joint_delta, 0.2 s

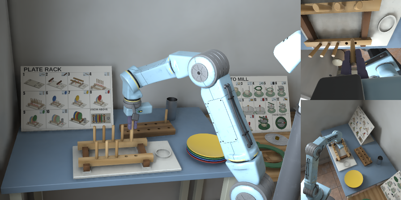R joints -4 24 -9 95 -16 72 5, 561 -17 1018, 0 0 -100, -51 -86 0, 10. Torso joints 467. Camera -153 886 1638, 52 -75 -40, -80 -60 6

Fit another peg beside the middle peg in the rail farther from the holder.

R462495507534510466554490
